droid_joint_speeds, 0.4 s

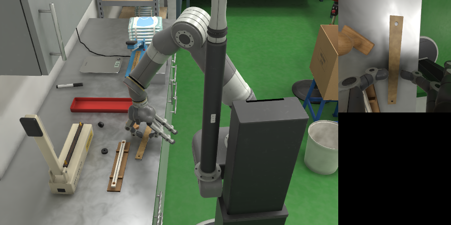R joints -80 26 -24 122 4 45 139, 282 361 917, -3 -7 -100, -27 -96 7, 26, tips 0 -26 158, 30 122 159, 0 23 160, -30 122 159. Torso joints 776. Base. Camera -863 333 1980, 77 -5 -63, -8 -100 -2

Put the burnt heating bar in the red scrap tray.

[-0.14, -0.15, -0.04, -0.19, -0.19, 0.31, 0.09, 0.85, 0.000, 0.000, -0.002, 0.000, 0.000, -0.001, 0.000, -0.006, 0.000, 0.000, -0.003, 0.002, 0.000, 0.000, 0.000, 0.000]
